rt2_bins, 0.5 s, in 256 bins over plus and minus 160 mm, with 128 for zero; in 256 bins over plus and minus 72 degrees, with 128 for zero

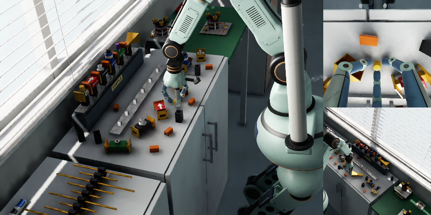R 395 6 15, 4 -2 -100, 50 86 0, 29, tips 0 -23 146, 19 11 146, -19 11 146. Base. Camera -125 1326 1002, 33 -74 -58, -93 -35 -9

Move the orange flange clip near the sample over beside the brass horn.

0 130 130 149 128 128 129 201 128 128 128 128 128 128 128 128 129 128 128 128
